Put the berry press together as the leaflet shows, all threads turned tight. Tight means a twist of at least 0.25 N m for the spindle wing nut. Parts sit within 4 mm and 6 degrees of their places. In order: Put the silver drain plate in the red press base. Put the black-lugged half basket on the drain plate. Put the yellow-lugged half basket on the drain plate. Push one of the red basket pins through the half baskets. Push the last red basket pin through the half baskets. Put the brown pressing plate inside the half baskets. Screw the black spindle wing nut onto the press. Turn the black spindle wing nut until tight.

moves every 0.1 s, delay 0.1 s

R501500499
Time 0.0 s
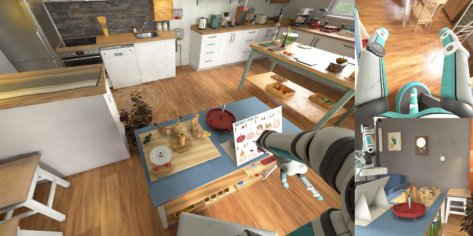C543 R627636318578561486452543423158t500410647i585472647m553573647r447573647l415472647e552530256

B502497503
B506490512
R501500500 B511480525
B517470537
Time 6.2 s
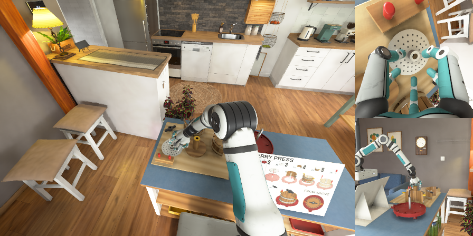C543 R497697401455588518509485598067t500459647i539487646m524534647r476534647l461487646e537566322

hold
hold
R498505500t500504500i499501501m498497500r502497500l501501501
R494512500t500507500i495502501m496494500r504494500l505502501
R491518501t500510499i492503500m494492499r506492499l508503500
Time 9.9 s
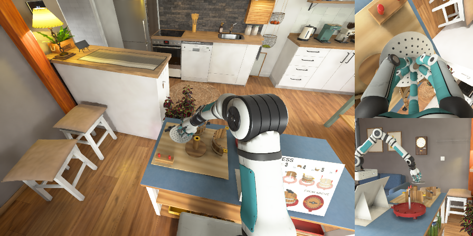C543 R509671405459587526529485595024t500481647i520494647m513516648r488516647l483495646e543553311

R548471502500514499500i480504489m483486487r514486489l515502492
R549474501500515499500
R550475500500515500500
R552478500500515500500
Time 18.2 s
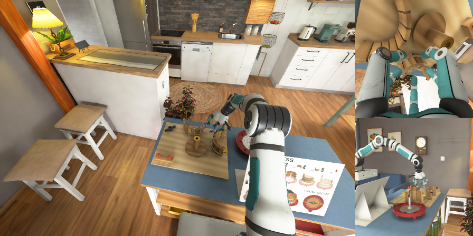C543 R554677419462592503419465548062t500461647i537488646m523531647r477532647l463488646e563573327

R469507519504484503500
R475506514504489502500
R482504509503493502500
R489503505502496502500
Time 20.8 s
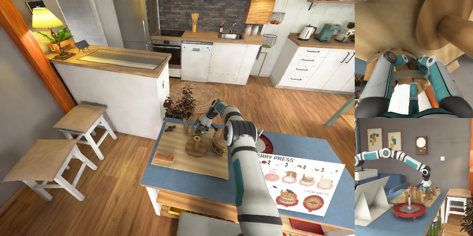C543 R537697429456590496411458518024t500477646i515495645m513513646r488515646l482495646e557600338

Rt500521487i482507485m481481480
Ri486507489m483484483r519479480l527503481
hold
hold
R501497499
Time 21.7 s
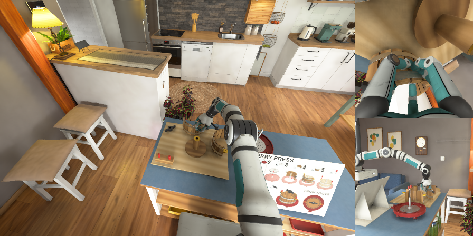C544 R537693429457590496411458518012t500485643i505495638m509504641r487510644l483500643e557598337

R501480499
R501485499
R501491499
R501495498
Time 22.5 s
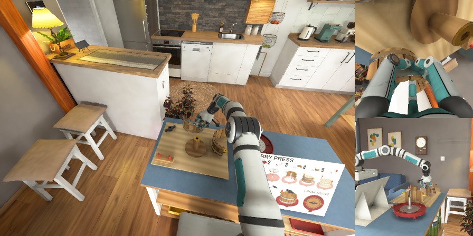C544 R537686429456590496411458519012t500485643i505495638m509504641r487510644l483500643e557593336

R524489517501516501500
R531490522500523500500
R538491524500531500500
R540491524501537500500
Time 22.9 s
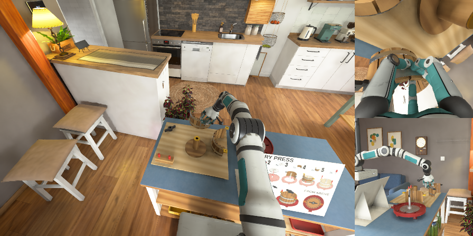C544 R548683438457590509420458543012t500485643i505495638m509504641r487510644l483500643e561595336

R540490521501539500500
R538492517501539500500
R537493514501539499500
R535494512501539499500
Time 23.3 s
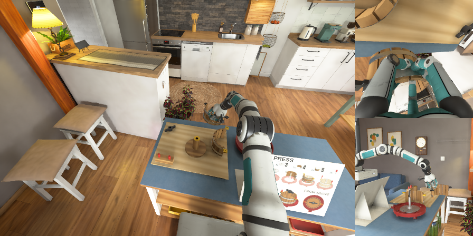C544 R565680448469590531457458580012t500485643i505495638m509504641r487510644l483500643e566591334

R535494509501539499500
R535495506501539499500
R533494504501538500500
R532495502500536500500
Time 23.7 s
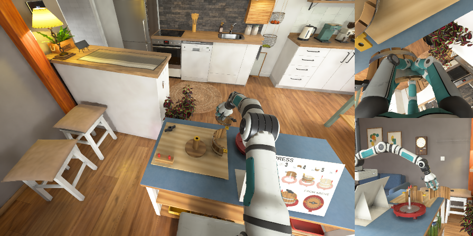C544 R581679453492590543507458590012t500485643i505495638m509504641r487510644l483500643e567586332

R531496499500535499500
R531497497500535499500
R532496494500536499500
R534497491500537499500
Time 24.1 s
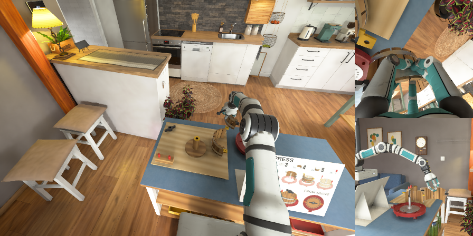C544 R595678453514590541552459575012t500485643i505495638m509504641r487510644l483500643e567587332

R535497488500539498500
R536498485499539499500
R537498481499539499500
R538499476499539499500
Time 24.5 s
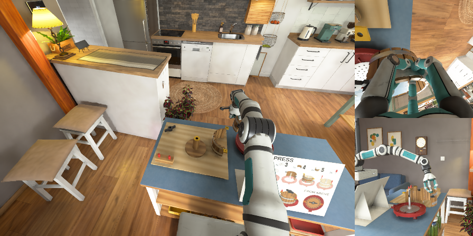C544 R611677447533591526584459535012t500485643i505495638m509504641r487510644l483500643e568593334

R537501471499537499500
R535502469499534499500
R529503471499526499500
R523504475499519499500
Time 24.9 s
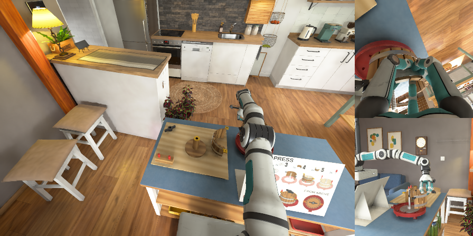C544 R626679435542591505590459488012t500485643i505495638m509504641r487510644l483500643e572602335

R515504482499512499500
R509503489499507500500
R504501494
hold
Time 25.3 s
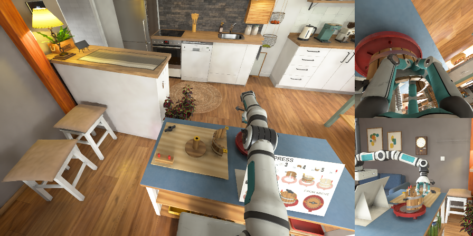C544 R632681429542591497587459474012t500485643i505495638m509504641r487510644l483500643e576605335

R499497497500500499500
hold
hold
R500499499
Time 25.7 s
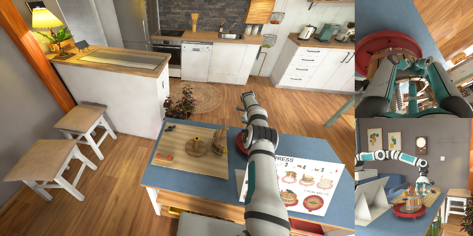C543 R632681429542591497587459473012t500485643i505495638m509504641r487510644l483500643e576604335

hold
R499500497499500499500
R499504496498500500500
R499507496
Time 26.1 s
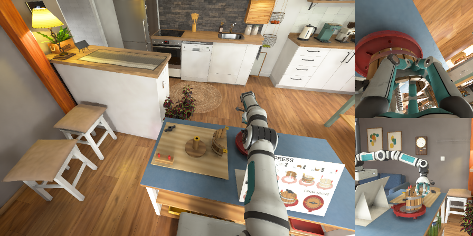C544 R632682429543590496587458474012t500485643i505495638m509504641r487510644l483500643e576605335

R499508496
R499507497
R499507497
R500506498
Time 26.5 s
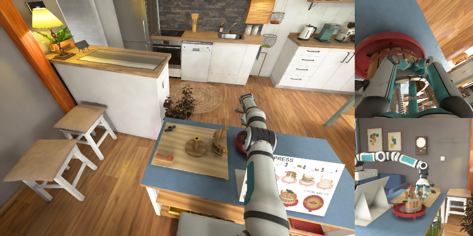C544 R632686428542591496587458474012t500485643i505495638m509504641r487510644l483500643e576607335

R500504497
R500502496
hold
hold
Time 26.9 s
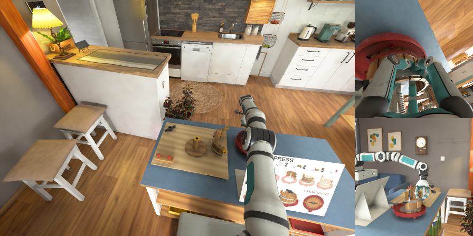C543 R632688428542591496587458474012t500485643i505495638m509504641r487510644l483500643e576607335

R500501498
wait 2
Rt500512492i491506492m488488487r517483483l523503484
R500500498t500499499i506501502m498502498r506497495l507498495
Rt500482503i525495508m511520505r494514502l487492502
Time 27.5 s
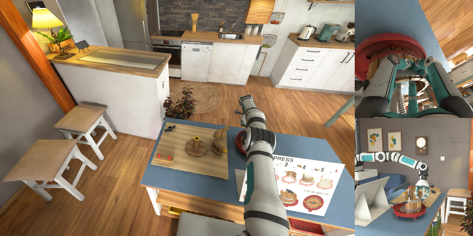C543 R632688428542591496587458474012t500485643i505495637m509504641r487510644l483500643e576608336

R500500498t500480504i531493509m515526506r489520503l480490503
Rt500477504i527494507m514526505r489522503l478489504
R500497498t500489502m507515502r493512502l483490502
R499490498t500496500i506499501m501505500r498504500l489491501
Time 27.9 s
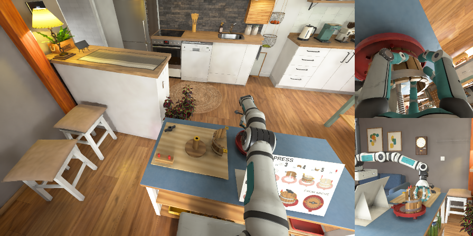C543 R632688428542591495587458474054t500464646i531489646m522527646r479528646l466492646e576608335

R499481499t500501500m499500500
R498469498l500499500
R495463497501500500500l505503500
R482469495503500502500l506504500
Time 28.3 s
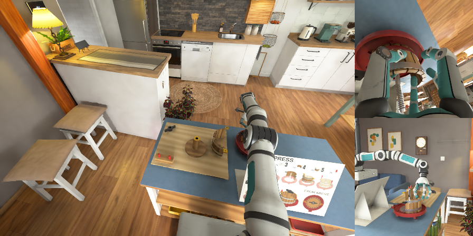C544 R632681428542590495587458474063t500461647i537488647m523532647r477532646l456484647e576603335

R469480493505500503500
R459489491507500504500
R453495489509500506500
R451499488511500507500
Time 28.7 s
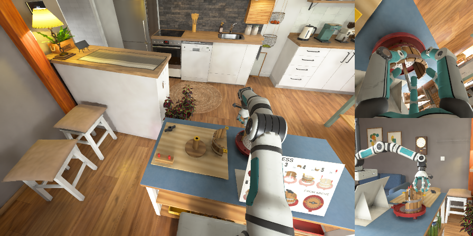C543 R620671426539592502589463472062t500461647i537488647m523532647r477532646l462488647e570583330

R450501488512500508500
R451503487512500508500
R452505486512500508500
R452507486512500508500
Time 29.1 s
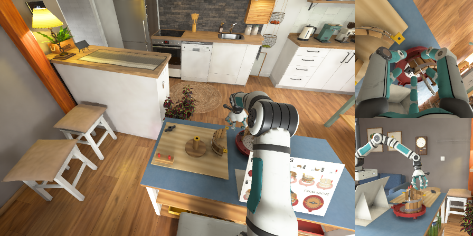C543 R598672422530594519592478467062t500461647i537488647m523532647r477532646l462488647e563565321

R452508486511500508500
R455509486509500507500
R459510487507500505500
R466511489504499503500
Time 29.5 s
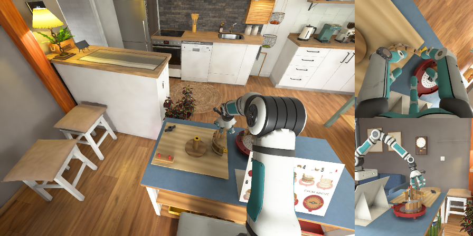C543 R577676416520592534593493464062t500461647i537488647m523532647r477532646l462488647e556556314

R472510490
R481507492500500501500
R488505494
R494503496
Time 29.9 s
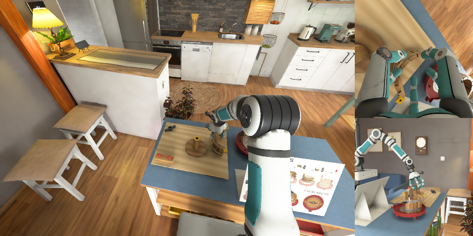C543 R564680413517591537593497464062t500461647i537488647m523532647r477532646l462488647e552555313

hold
hold
R502508499t500501500i499500500l501500500
R501518499t500505500i496501500m498497500r502497501l505501500
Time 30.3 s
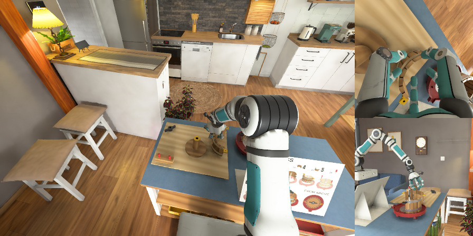C543 R562681412517591537593497464062t500461647i537488647m523532647r477532646l462488647e551555313

R501526499t500508500i493502500m496494500r504495501l508503500
R501528499t500510500i490503500m494491500r506492500l510503500
R501525498t500511500i489503500m493491500r507491500l511504500
R501518499t500511500i489504500m493490500r507490500l511504500
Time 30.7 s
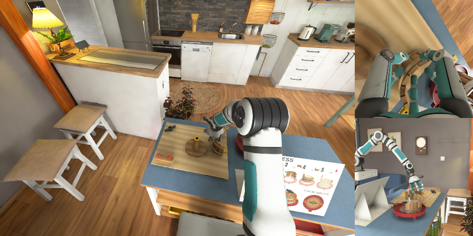C543 R563692412517591537593497464049t500469647i531490647m520527647r480527647l469490647e551560318

R501509499t500511500i501500500m493490500r507490500l500501500
Rt500511499m493490499r507490499
Rt500506499m496495499r504495499l495499499
Rt500501499i497501499m499498499r501498499l503501499
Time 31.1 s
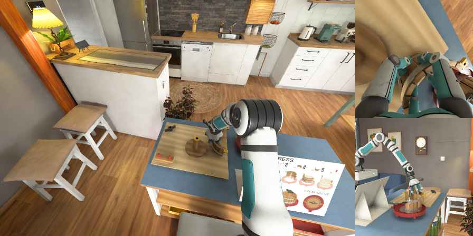C543 R563697412517591537593497464022t500483647i526491647m512516647r488516647l475491647e551563321

Rt500505497i487505495m495493495r506492494l513505495
Rt500513492i476508488m488483487r512482486l525508488
Rt500520486i469511480m483475478r518474477l532511479
Rt500518487m484475477r516474477l526513481
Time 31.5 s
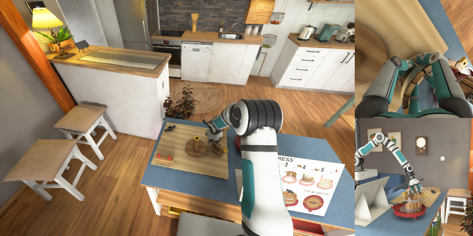C543 R563697412517591537593497464011t500489644i519491644m508513645r493514645l483491644e551563321

Ri484512488m484474477l516514487
R500497498t500515489i483511486r514474478l519513484
R500492498r513474478
R501485499m485474477
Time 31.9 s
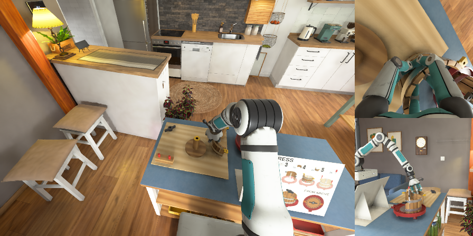C543 R563697412517591537593497464009t500491642i511491641m506513644r494513644l489491641e551563321

R501480499
R501478498
R501480499
R501485499
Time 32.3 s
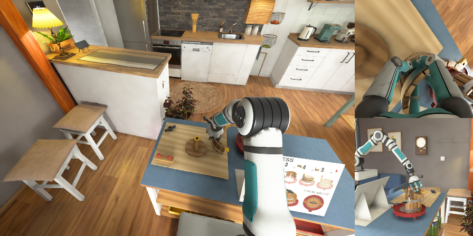C543 R563689412517591537593497464009t500491642i511491640m506513644r494513644l489491641e551559317

R501492499
hold
R500498499
Rt500515490i482511486m486474478r513473478l519513485
hold
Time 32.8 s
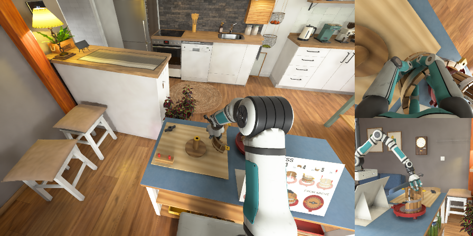C543 R563686412517591537593497464009t500491642i511491640m506513644r494513644l489491641e551557316

hold
R505493496500497500500
R508487492500493500500m487473477r512473478
R512483488500489499500
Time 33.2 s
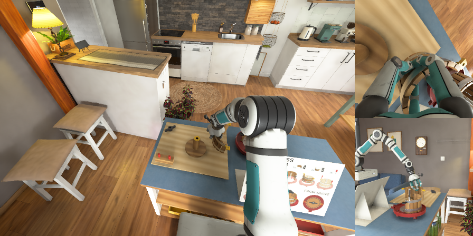C543 R564685411515591538594498467009t500491643i511491641m506513644r494513644l489491641e552557315

R513483485500486499500
R515484485500485499500
R516486486500484499500
R517489486499484499500
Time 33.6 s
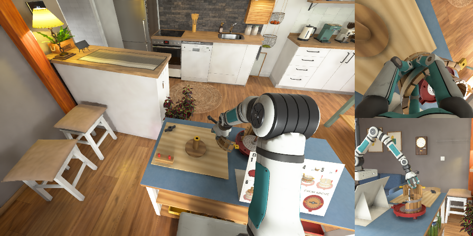C543 R569678406509591540599496487009t500491643i511491641m506513644r494513644l489490641e555551308

R517491486499483499500
R517493487499482499500
R518494486500482499500
R520494486500480499500
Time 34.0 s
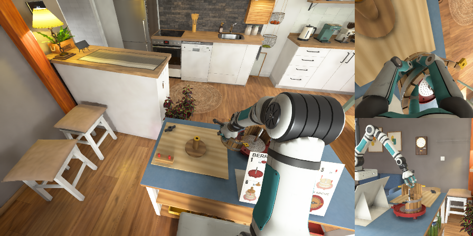C543 R576676400499592540599495513009t500491643i511491641m506513644r494513644l489490641e560547304

R522495485500478499500
R526497484500475499500
R530498483500472499500t500514490m488472477r512472478
R537499481500468499500
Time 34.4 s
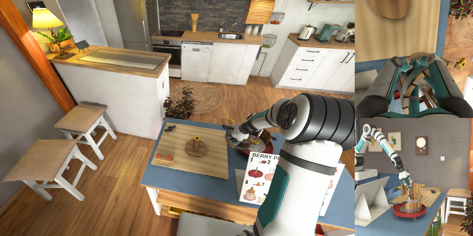C543 R585674394486592538589495545009t500491643i511491641m506513644r494513644l489490641e567547301

R543501480501464498500
R548503481501462498500
R551506482501463498500
R552509485501469499500
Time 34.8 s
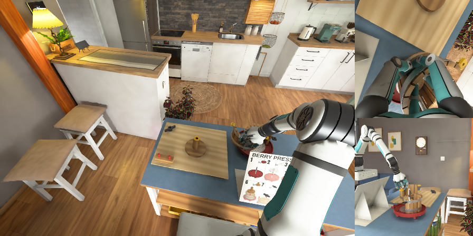C543 R604676386470592527553493584009t500490643i511491641m506512644r494513644l489490641e579552302

R549510488501476499500
R542510492500486499500
R534509495500495499500
R524507498
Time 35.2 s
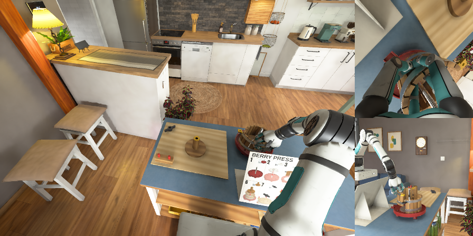C543 R623681381464592517526492596009t500490643i511491641m506512644r494513644l489490641e592563306

R515505501
R507502501
hold
hold
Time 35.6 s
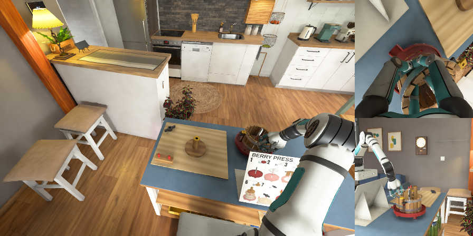C543 R629683382464592517526492596009t500490643i511491641m506512644r494513644l489490641e597568307

Rm489472477r511473478
hold
R499498500
R498498501
R498498500501500500500
hold
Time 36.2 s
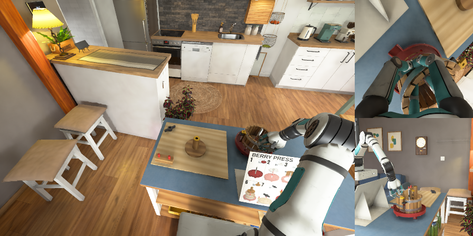C543 R629683382464592517526492596009t500490643i511491641m506512644r494513644l489490641e596568307

hold
hold
R501501504
R503504508500500499500
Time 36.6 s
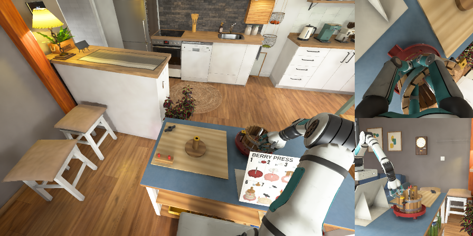C543 R629683382464592518526492596009t500490643i511491641m506512644r494513644l489490641e596567307

R502506507m490472477r510472479
R501507503
R500508501
R500508500
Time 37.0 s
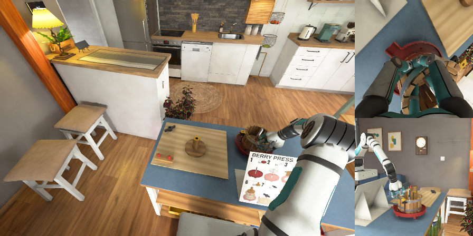C543 R630686385465592517526492596009t500490643i511491641m506512644r494513644l489490641e597571309

R499506500
R499504500
hold
hold
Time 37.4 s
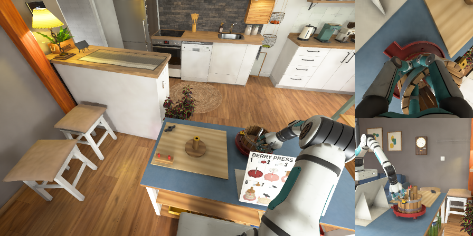C543 R629690385465592517526492596009t500490643i511491641m506512644r494512644l489490641e598573310

Rt500511493i486508490m489480484r510481485l515510489
Rt500504498i495503497m497492496r503492496l505504497
Rt500499500i501500500m501500500r499500500l499500500
hold
Rt500499499m500500499r499500499
R499498499i500500499m500500499l500500499
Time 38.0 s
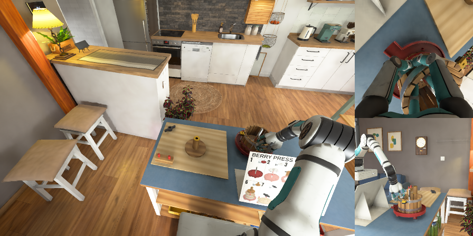C543 R630690385465592518526492596013t500488643i513489642m507514645r493514645l487489642e598573310

R499490499t500498500i502500500m502502500r498502500l499500500
R499479499t500490502i508500502m506506501r494506501l492500502
R497466499501499500500t500485503i514498504m511511501r490510501l486499503
R492459498501498500500t500485503i516499504m509510502l484500504
